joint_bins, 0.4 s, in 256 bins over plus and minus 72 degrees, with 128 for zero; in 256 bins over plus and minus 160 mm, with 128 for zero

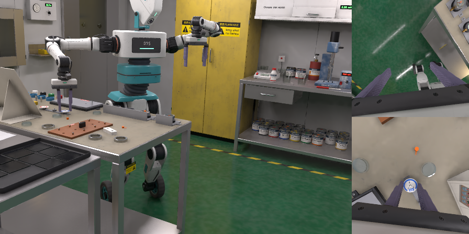R joints 92 104 -106 105 -94 76 9, 283 -558 28, 0 0 -100, -12 -99 0, 44. L joints 126 51 -101 113 -63 97 -119, 382 219 272, 0 0 -100, 0 -100 0, 128. Torso joints 362. Base. Camera 2217 -1032 512, -82 51 -25, 51 86 5

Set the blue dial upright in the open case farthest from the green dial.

137 130 135 134 129 144 139 75 128 128 128 128 128 128 128 255 129 128 128 128
